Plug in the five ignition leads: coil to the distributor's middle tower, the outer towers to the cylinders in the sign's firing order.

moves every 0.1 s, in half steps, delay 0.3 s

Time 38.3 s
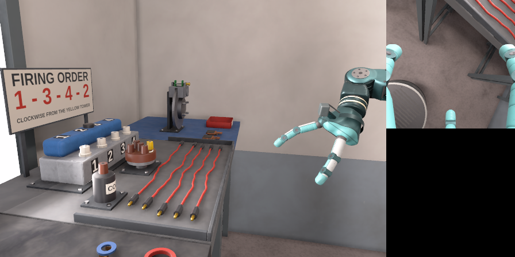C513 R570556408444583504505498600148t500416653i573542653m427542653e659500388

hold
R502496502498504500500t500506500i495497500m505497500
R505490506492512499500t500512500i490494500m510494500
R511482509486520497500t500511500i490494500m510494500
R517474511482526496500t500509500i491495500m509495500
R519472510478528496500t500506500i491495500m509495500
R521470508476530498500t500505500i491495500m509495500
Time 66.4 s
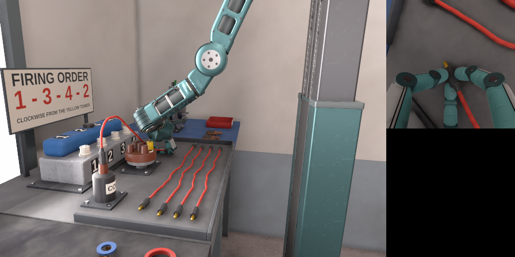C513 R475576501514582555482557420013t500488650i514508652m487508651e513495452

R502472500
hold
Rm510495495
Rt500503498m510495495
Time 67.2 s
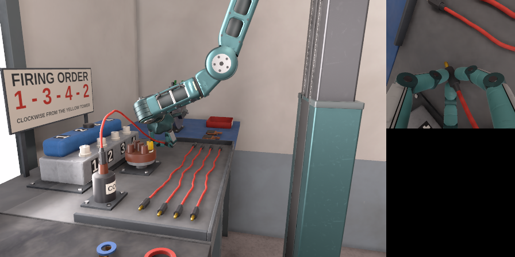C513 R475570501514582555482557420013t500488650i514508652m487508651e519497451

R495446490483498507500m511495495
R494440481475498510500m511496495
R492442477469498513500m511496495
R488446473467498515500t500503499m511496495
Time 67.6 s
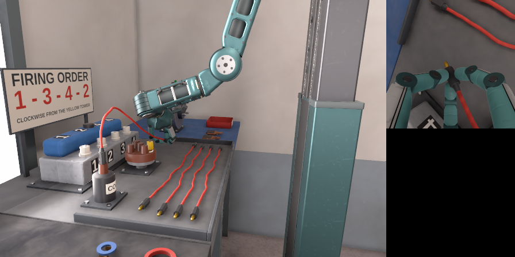C513 R474563500511586550481551416013t500488650i514508651m487508651e525498451

R484452471467498513500i488494494m511496495
R483458466467498513500i488494494m511496495
R483462462465500513500i488494493m511496494
R483464460465500513500i488494493m511496494
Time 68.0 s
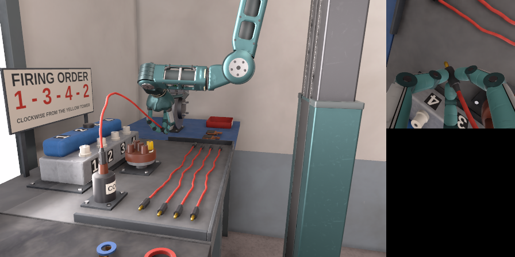C513 R472552493502596529478528407013t500488650i514508652m487508651e532499451

R481468460467500513500i487494493m511496494
R481474458467500513500i487494494m511496495
R482480456465498513500i487494493m511496495
R481484458465498513500i487494493m511497495
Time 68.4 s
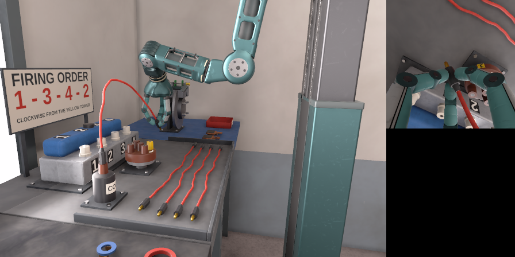C513 R468545484492600504477502403013t500488650i514508651m487508651e532499452

R481490460467498513500i487494493m511497495
R483494462467498515500i487494493m511497495
R483502462467498515500i487494493m511497495
R481512462467500513500i487494493m511497495
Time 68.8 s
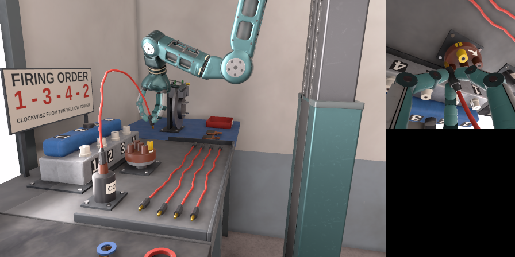C513 R464542475483596479480476405013t500488650i514508652m487508651e531499453

R483520466471500510500i487494493m511497495
R486526475481500506500i487494493m512497495
R491522485492500503500i487494493m512497495
Ri487495493m512497495
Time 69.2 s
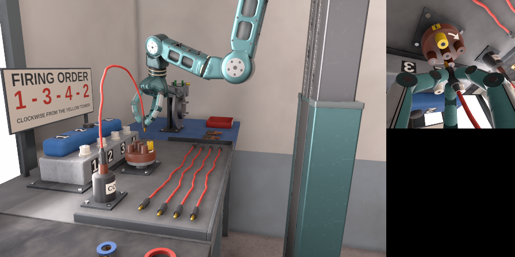C513 R460543466475587457484453413013t500488650i514508652m487508651e532499454

Ri487494493m512497495
R502500500i487494493m512497495
Ri487494493m512497495
R498506502i487494493m512497495
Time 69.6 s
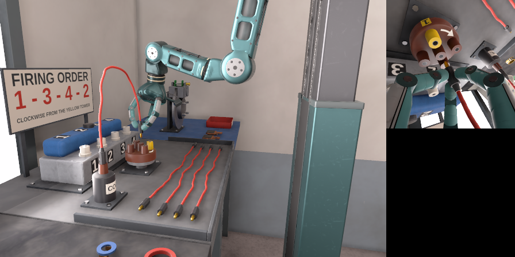C513 R459546464473585454484449415013t500488650i514508652m487508651e532499453

R496516502i486494493m512497495
R496520502t500502499i486494492m512497494
R498516502i486494492m512497494
R498512502i486495492m512497494
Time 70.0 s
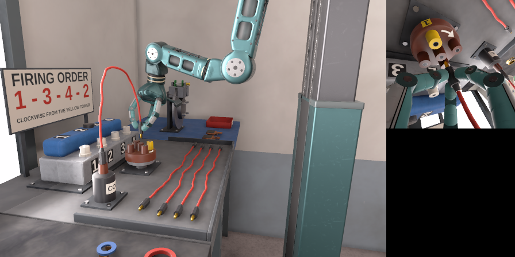C513 R458548464473585454484449415013t500488650i514508652m487508651e532499453

R500512500i487495493m512498495
R500510500i487495493m512498495
R500508500i487495493m512498495
R500504500504500498500i487495493m512498495
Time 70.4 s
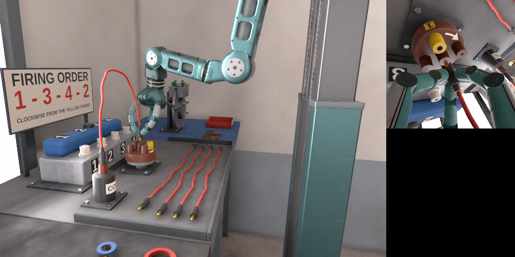C513 R458551465473585454484449415013t500487650i514508651m487508651e532499454

R500500498511500493500i487495493m512498494
R500500498517500489500i487495493m512498494
R498500498519500488500i487495493m512498495
R498500498517500489500i487495493m512498495
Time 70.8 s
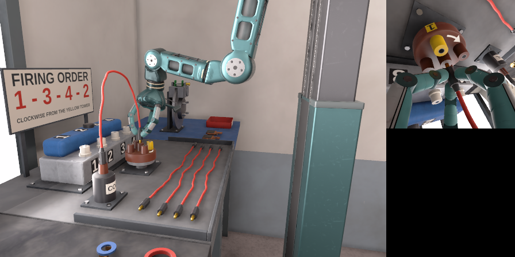C513 R458552464475587457483452414013t500487650i514508651m487508651e532499453

Ri487495493m512498495
Ri487495493m512498495
Ri487495493m512498495
Ri487495493m512498495
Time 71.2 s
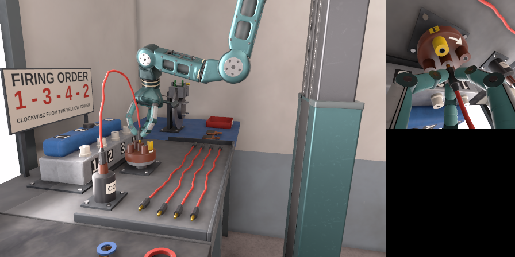C513 R458552464481592467481463409012t500488650i513508651m487508651e529499453

Rt500507497i481492489m518495491
Rt500510495i477490486m522493488
R500504500i477490485m522493488
R500508500i477490485m522493488
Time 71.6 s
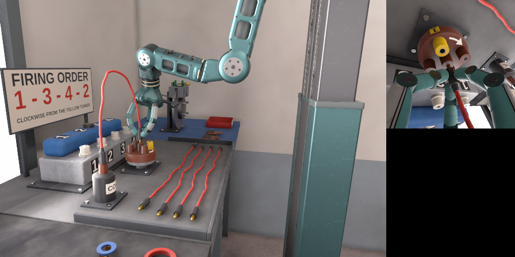C513 R458552464481592467481463409011t500489650i513508651m487508651e529499453

R502514500i477490485m522493488
R502518500i477490485m522493487
R502516500i478490486m522493488
R500510500i478491486m522493488
Ri478491486m522493488
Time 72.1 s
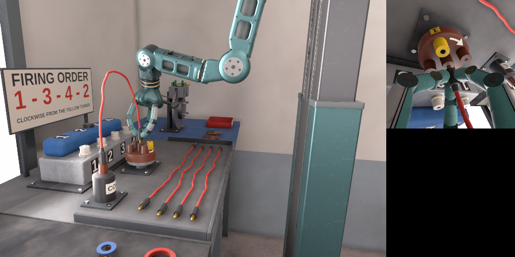C513 R458553464481592467481463409010t500489650i513507651m487507650e530499453

Ri477491486m522493488
Ri477491486m522493488
Rt500512493i472487480m527491483
R500504500t500523484i461480464m538483468
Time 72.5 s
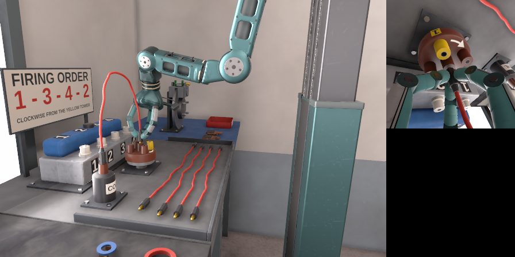C513 R458553465480592467481463409010t500489649i513507650m487507650e530499453

R500502498t500521486i465482470m533483473
R500500498t500507496i487493492m513494493
R500498500t500498500i501500500m499500500
R500498500t500498500i501501500m499501500
R500496500500502500500t500497501i501501500m499501500
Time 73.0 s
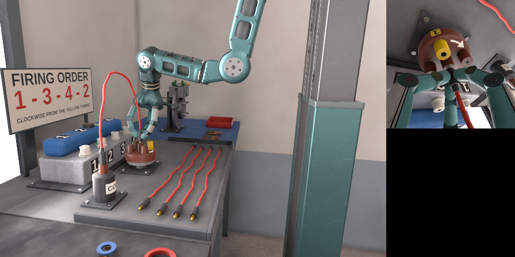C513 R458553464481592467481463409010t500490649i513507650m487507650e530499453

R500492498501512494500t500497501i501501500m499501500
R498486496501522490500t500496501i503501500m497501500
R498486496503526488500t500497500
R498486498503526486500t500496500
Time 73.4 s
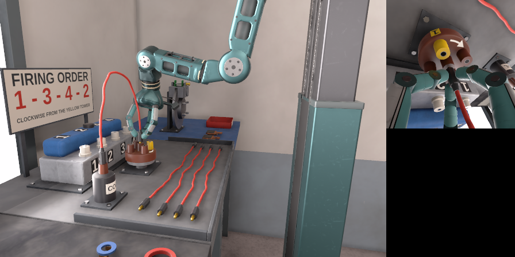C513 R458553464481593467477464410016t500487650i515509651m485509651e529499453

R498486498501526486500t500495501i502501501m498501501
R498486496501526488500t500498503i500500502m499500502
R500494498501516492500t500502502i495497501m504497501
R500500500500506496500t500501501i499500500m501500500
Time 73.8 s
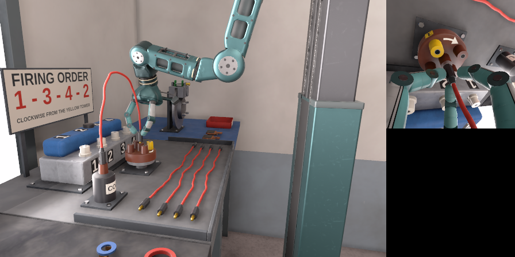C513 R458549464484595473457468416023t500482650i518510651m483510651e524498453

Rt500510495i486492493m514492493
R500502500t500502500i498499500m501499500
R500504500t500498501i498499502m501499502
R500504500t500505498i493496497m506496497
